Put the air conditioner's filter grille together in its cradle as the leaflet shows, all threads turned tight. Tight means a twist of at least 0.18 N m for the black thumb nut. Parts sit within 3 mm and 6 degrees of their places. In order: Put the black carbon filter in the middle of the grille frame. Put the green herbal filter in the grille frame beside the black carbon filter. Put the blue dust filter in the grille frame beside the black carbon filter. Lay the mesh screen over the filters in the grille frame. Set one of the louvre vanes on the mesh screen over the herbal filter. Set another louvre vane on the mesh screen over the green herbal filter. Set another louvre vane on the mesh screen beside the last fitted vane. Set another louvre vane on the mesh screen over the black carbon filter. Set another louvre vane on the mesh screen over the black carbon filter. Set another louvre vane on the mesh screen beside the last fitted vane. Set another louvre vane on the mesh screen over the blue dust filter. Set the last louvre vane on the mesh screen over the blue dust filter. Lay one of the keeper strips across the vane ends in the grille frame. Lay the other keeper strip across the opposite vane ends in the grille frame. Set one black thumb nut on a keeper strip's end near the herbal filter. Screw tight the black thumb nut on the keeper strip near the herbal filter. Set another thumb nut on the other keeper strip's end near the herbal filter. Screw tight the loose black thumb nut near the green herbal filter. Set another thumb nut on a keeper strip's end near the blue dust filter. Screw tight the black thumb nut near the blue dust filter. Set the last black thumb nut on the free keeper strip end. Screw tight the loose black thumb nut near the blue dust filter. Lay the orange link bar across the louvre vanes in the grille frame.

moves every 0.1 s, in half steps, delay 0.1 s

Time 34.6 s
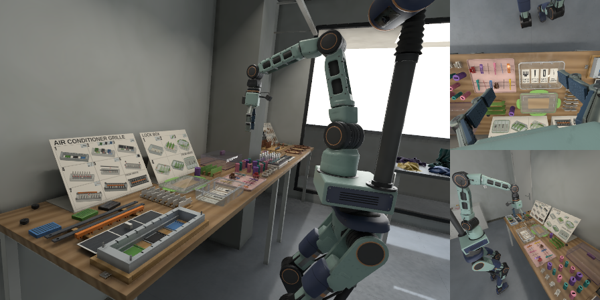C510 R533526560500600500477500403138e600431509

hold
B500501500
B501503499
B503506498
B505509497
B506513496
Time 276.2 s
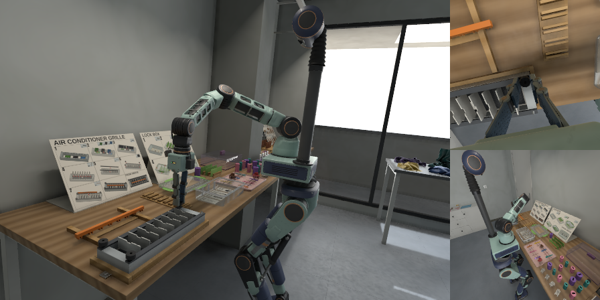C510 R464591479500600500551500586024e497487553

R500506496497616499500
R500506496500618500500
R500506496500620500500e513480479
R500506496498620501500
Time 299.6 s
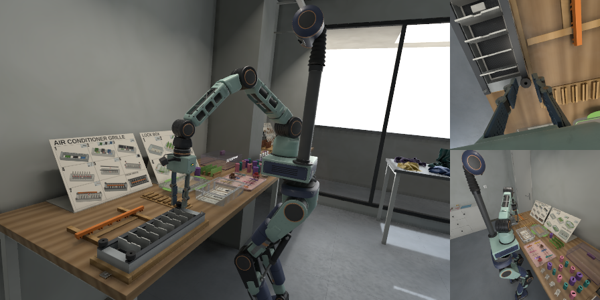C510 R464592478500600500408500539036e517468523

R500500500500396500500
R499500503501386502500
R500500500501384502500
R500500500500382500500
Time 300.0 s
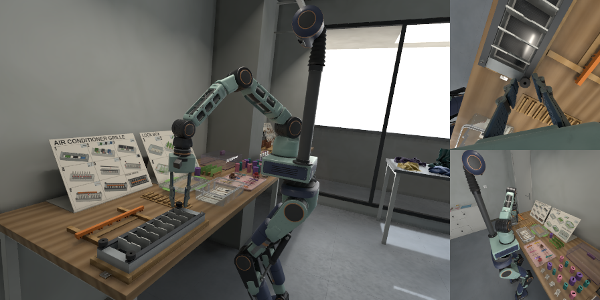C510 R464592479499600500407499462036e513469529

R500500500500384500500e473514535
R500500500500384500500
R500500500500386500500
R500500500500384500500
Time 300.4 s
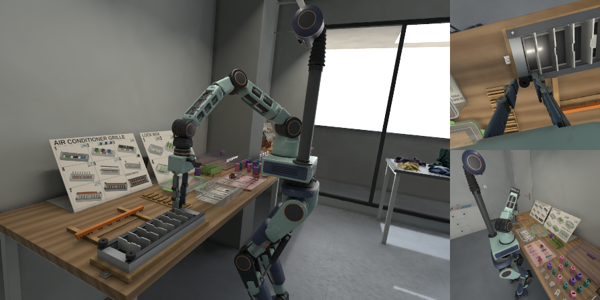C510 R464592479499600500470500405036e508471536

R500500500500384500500
R500500500501384502500e479522528
R500502500501386502500
R498500501501384502500
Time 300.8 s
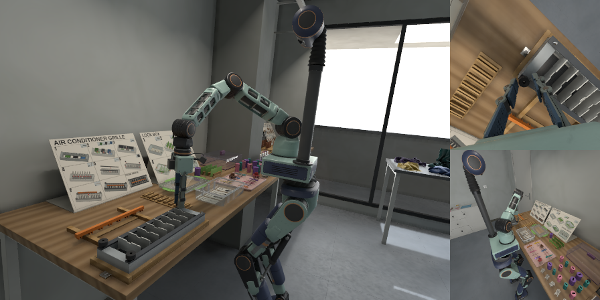C510 R464592479499600500554500416036e504475542

R500500500502382499500
R500500500502384499500
R500502500501386502500e482526525
R500500500501384502500
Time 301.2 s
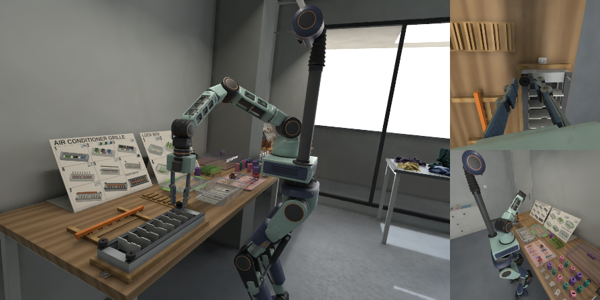C510 R464592479500600500599500488036e501480546

R500500500500382500500
R500500500500384500500
R500500500501384502500
R500500500501386502500e487526516
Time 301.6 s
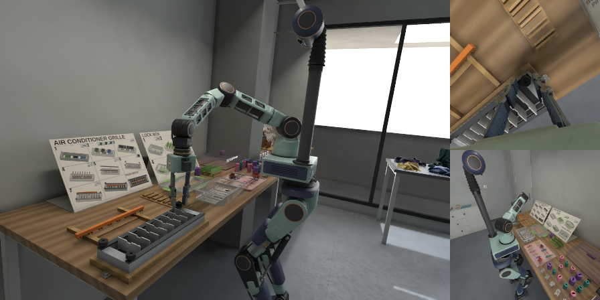C510 R464592479500600500572500570036e498485551

R500500500501384502500
R498502501500386500500
R500500500500388500500e492522512
R500500500501408502500
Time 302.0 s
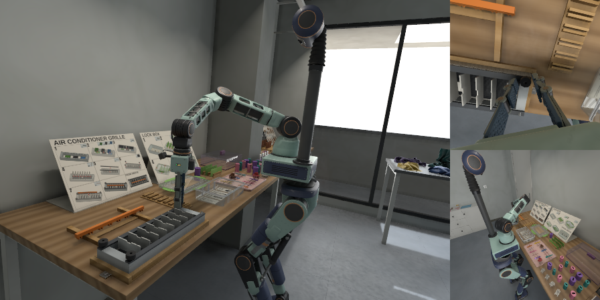C510 R464592479500600500493500600036e495490554

R500500500501434502464
R502500499500464500500
hold
hold
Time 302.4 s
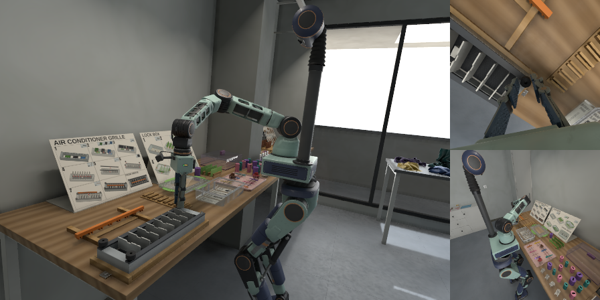C510 R464592479500600500453500588026e495493556

R502500499500500500500
hold
hold
hold
R500500500500522500500e499502498
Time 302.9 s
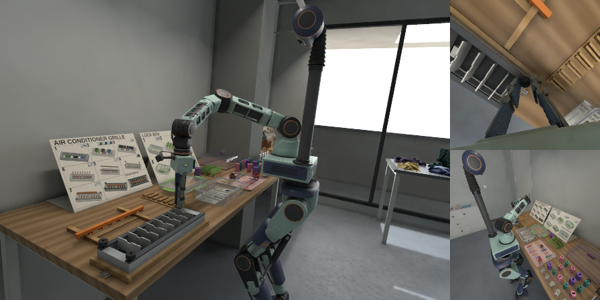C510 R464592479500600500453500588024e495493556

R502500499500548500500
R502500499500572500500
R501500497499592498500
R501500497499602498500e506486489
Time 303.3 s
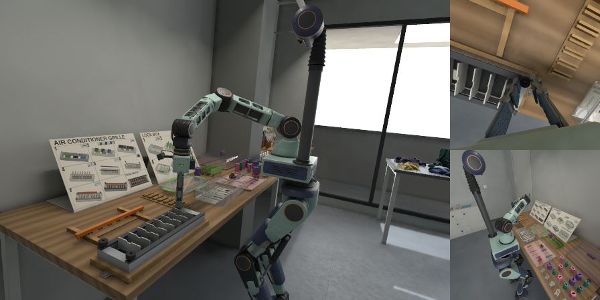C510 R464592479499600500493500600024e495491555

R501500497499602498500
R501500497499604498500
R501500497500604500500
R500500496498604501500e507482486
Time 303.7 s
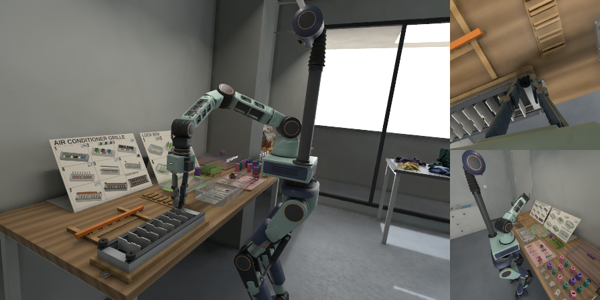C510 R464592479500600500566500575024e497487552

R500502496498602501500
R500502496497604499500
R500502496497602499500
R500502496498602501500
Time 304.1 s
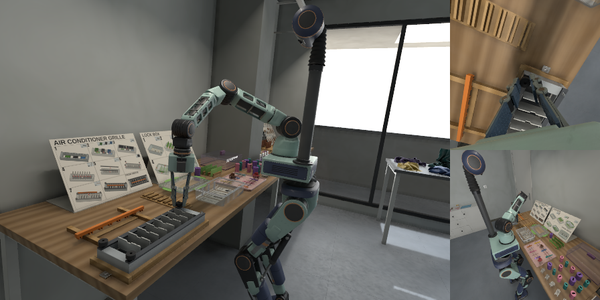C510 R464592479500600500600500507024e499483549

R500502494500602500500e512484482
R498502494500598500500
R498502494498588501500
R498502496498576501500
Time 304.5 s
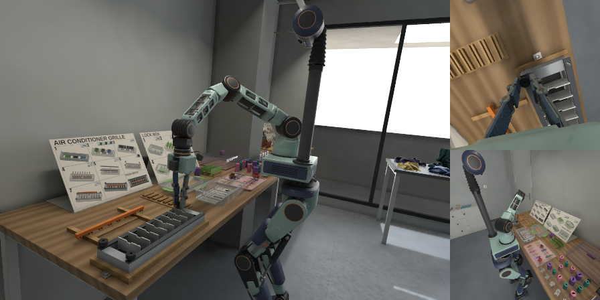C510 R464592479500600501578501438023e502479545

R499502498497560499500
R499502498498532501500
R501502497498510501500
hold
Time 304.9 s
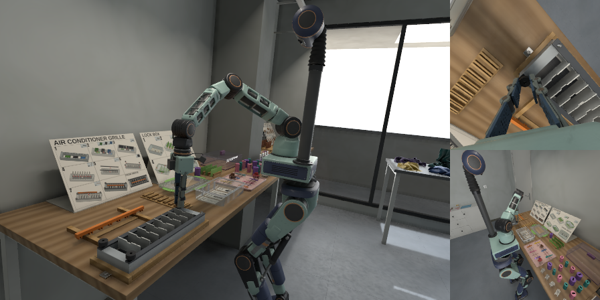C510 R464592479500600500552500415023e504476542

hold
R499502498500524500500
R499502498499544498500
R501502497499532498500
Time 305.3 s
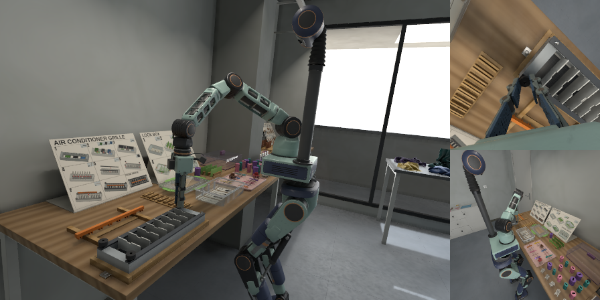C510 R464592479500600500541500409023e504475541

R501502497498512501500
hold
hold
R501502497500514500500
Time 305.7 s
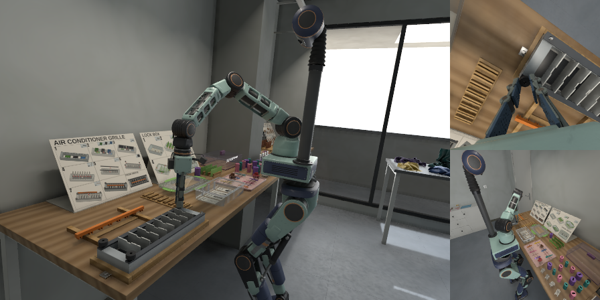C510 R464592479499600500532500405023e505475541

R501502497500526500500
R501502497499520498500
hold
hold
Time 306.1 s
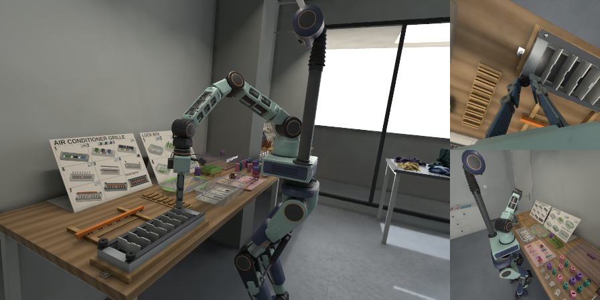C510 R464592479500600500521500402023e505474540

R501502497500502500513
hold
hold
hold
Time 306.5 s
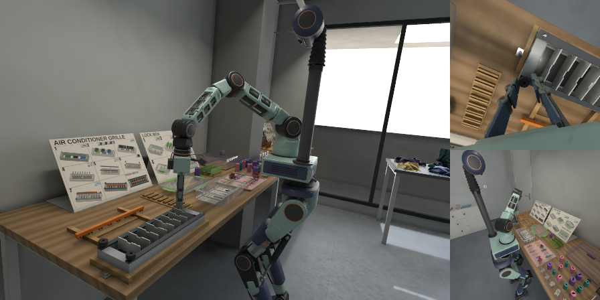C510 R464592479500600500520500402036e506474539

R498496501
R498486501
R501470502500502500500e504488514
R507448517500508500500
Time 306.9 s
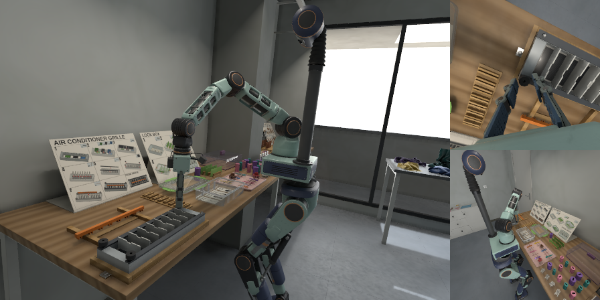C510 R464590479500600500520500402036e506474540

R512436538500510500500
R521452571500512500500
R528480599500512500500
R534494618499512498500
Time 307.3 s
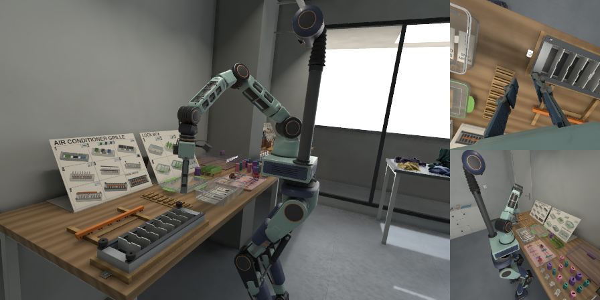C510 R467580490499600500512500401036e511463548

R537498625499514498500
R540500627501514497500
R540502628502514499500e545458566
R538500629502512499500
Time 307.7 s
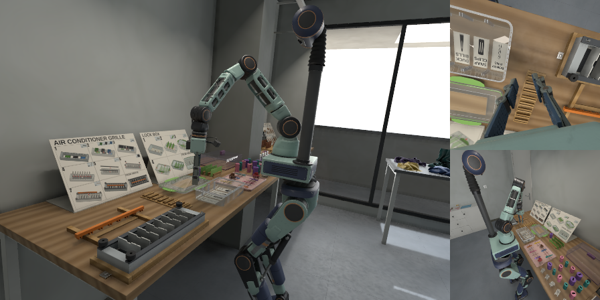C510 R476579517499600499502499400036e520451562

R538500629501512497500
R537500625501514497500
R538502627502514499500
R538500629502512499500
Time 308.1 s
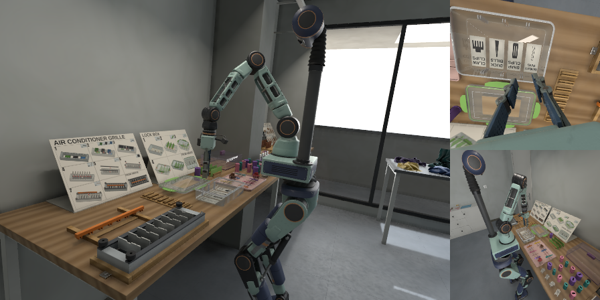C510 R485579544499600499492499400036e531443575

R540500628501514497500
R537500625502514499500e548488547
R538500627502514499500
R538500627502512499500
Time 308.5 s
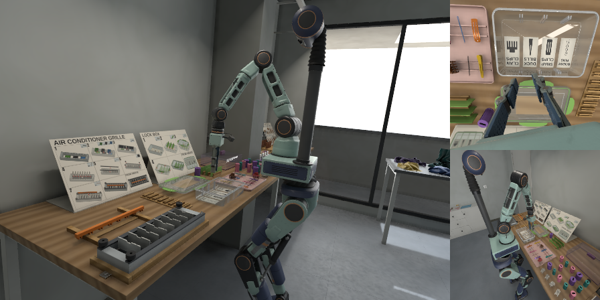C510 R494579572499600499482499402036e543439586

R540500627502512499500
R538500627502514499500
R538500629501514497500
R538500629501514497500
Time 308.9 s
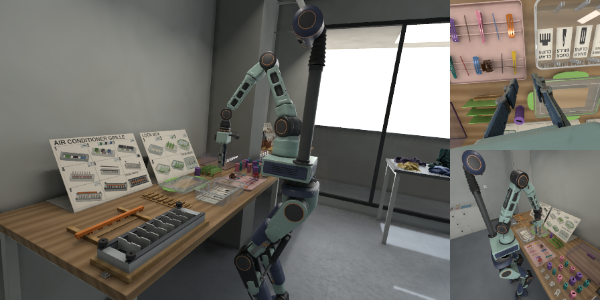C510 R503579600499600499472499404036e553438595

R540500627502514499500
R540500627503512501500e534512546
R540500627502512499500e533516549
R540500627502514499500e528520547
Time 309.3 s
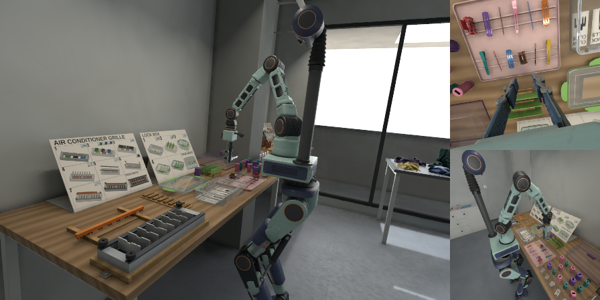C510 R512579627499600499463499407036e561440605

R538500629504514498500e528524547
R538500627504514498500
R537500625502514499500
R537500625502514499500
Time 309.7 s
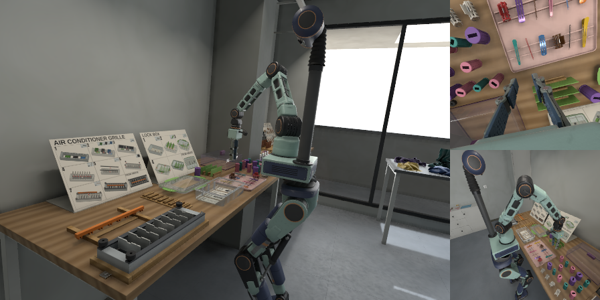C510 R521579655500600499453499412036e568445616

R540500628502514499500
R539500625503512501500
R539500625503512501500
R538500627502514499500e516558554
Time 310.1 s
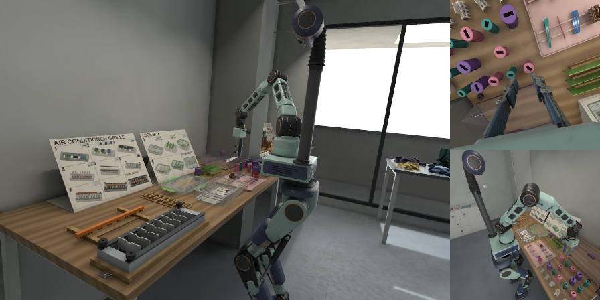C510 R530579683500600499445499417036e573454627

R538500627502514499500
R538500627503514501500
R538504623503512501500
R534520609502510499500
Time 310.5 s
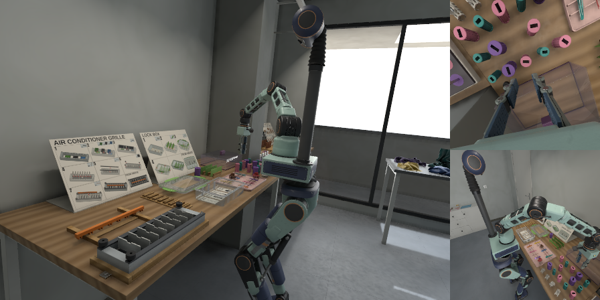C510 R538579710500600499436499423036e575469639

R525540587502510499500
R513560553
R504570524504502500500
R499556507
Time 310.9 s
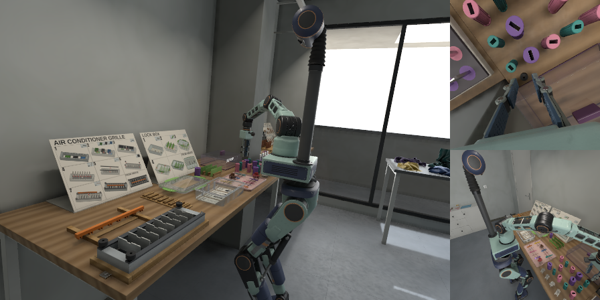C510 R544589726499600498432498427036e573489649

R498538501
R498518501
hold
hold
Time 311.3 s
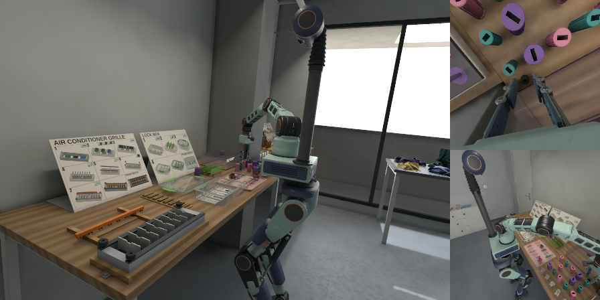C510 R544596726500600500432500427036e572493650

hold
R498506501
R495516504500498500500
R495528509
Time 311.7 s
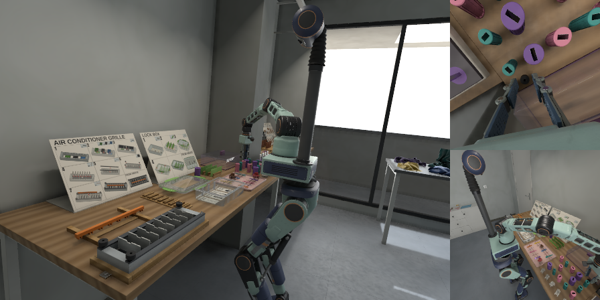C510 R543597726500600500432500426036e572493650

R495534509500496500500
R498530505
R499520503
R498510501
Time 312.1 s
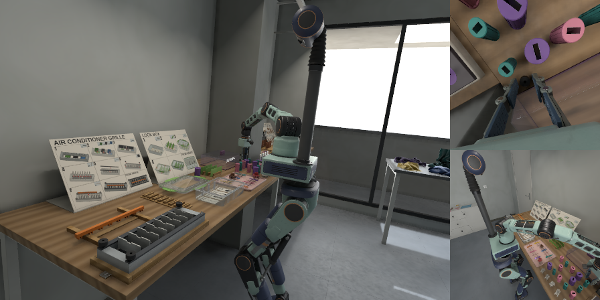C510 R543604728500600500434499425036e571500651

R498506501
R500504500
hold
R500500500500500500464
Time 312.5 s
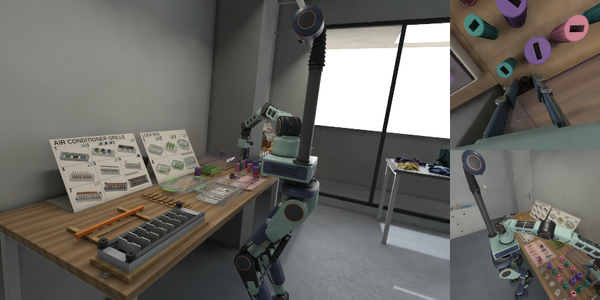C510 R542605728500600500434500425036e570501651

R500500500
hold
hold
hold
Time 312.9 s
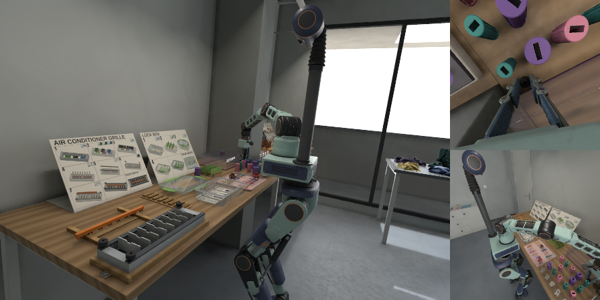C510 R542605728500600500434500425024e570501651

hold
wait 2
R500486500
R500468500
R500440500
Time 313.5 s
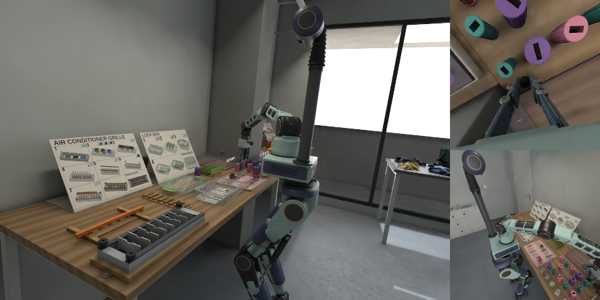C510 R542604728500600500434500425023e571500651

R499420498
R499408498e509454490
R500412496499498498500e510458487
R496440476497488499500e508450482
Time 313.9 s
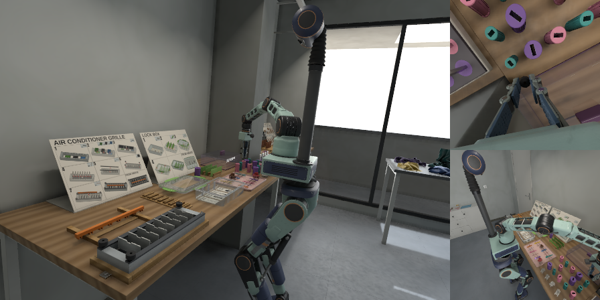C510 R542588728499600501434500425023e572491649

R487466449497476499500e515436474
R480486422500462500500
R473496399500450500500
R470498380500444500500
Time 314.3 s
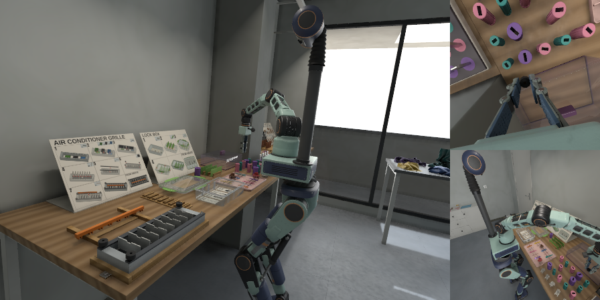C510 R540579718500600500448500415023e575477644

R468498375497440499500
R469500372497438499500
R469502374497440499500e512450460
R468502370497440499500
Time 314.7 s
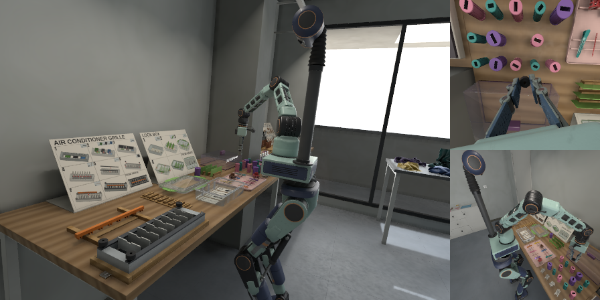C510 R533579692500600501490501401023e578460633

R468500370497438499500
R468500375497438499500
R468500375497440499500
R467502373498440501500
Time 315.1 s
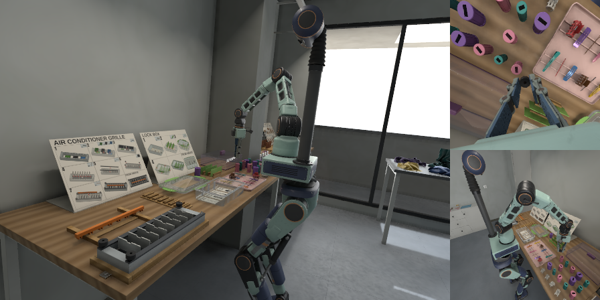C510 R525579664500600501535501406023e578450623

R468500375498440501500e492478471
R469500372497438499500
R469500374497440499500
R467500373497440499500
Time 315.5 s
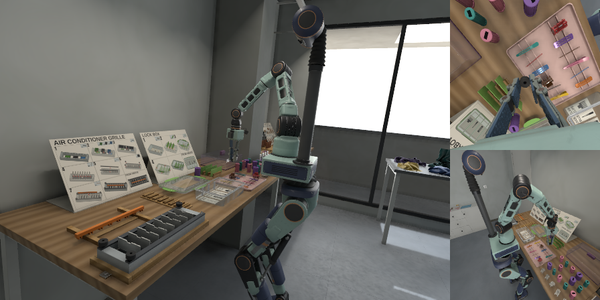C510 R518579636500600501574501432023e575444616

R467500373497438499500
R467502373498440501500e468496485
R468502370498440501500
R469500372498440501500
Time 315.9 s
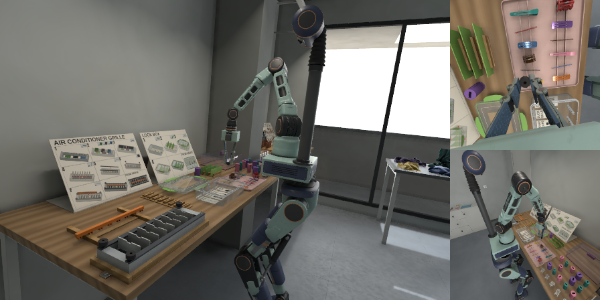C510 R511579609500600501596500472023e567441610

R469500372497438499500
R472500375497440499500
R475500372496440502500
R479500370498440501500
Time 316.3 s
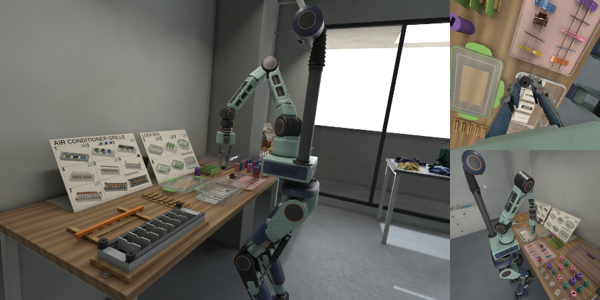C510 R504579581501600501598499519023e555442606

R482500369498438501500e425524481
R481500371498440501500e424530478
R484500372498440501500
R484500368497440499500
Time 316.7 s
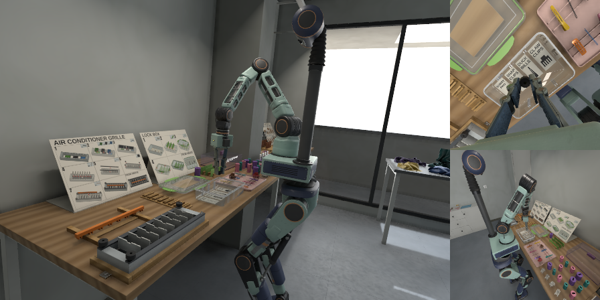C510 R499579553500600501580500561023e539447601

R483500371498440501500
R484500372498440501500
R484500372498440501500
R482500369498438501500e429554432
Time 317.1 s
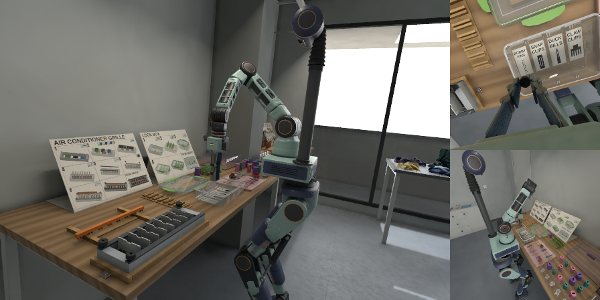C510 R495579525500600501544499590023e521455589

R483500371498438501500e434558425
R485498370498440501500e446556416
R486498372499440503500e456554410
R485500374499440503500
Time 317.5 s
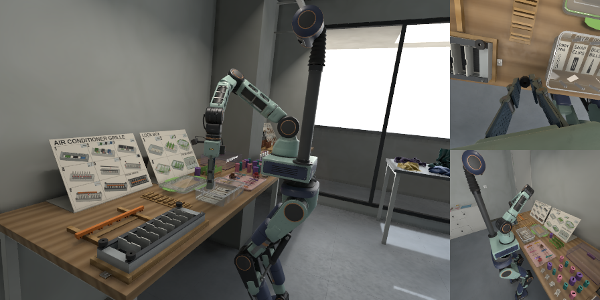C510 R491579497501600501499499600023e506468572

R484506383496444502500
R487526406496446502500
R489544433499448503500
R494544464499462503500
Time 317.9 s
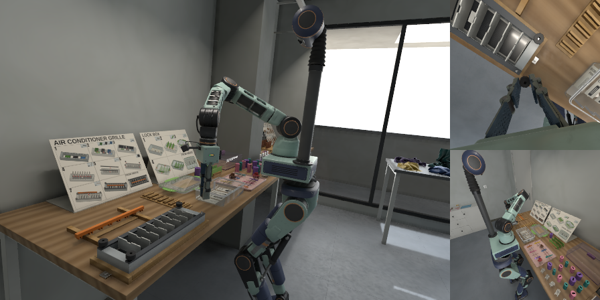C510 R488581472501600501456500590023e500480553

R497534488498478501500
R499516503496490502500
hold
R498500501500500500500
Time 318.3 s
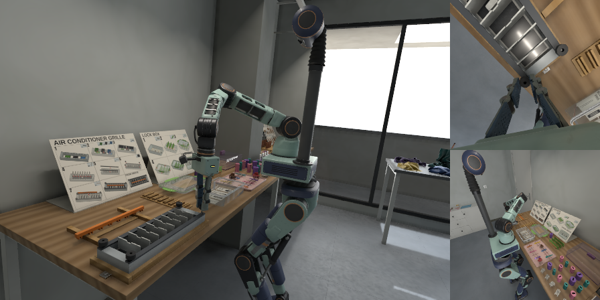C510 R487588467500600500439500579023e498486548

hold
hold
R501500502
R501504502
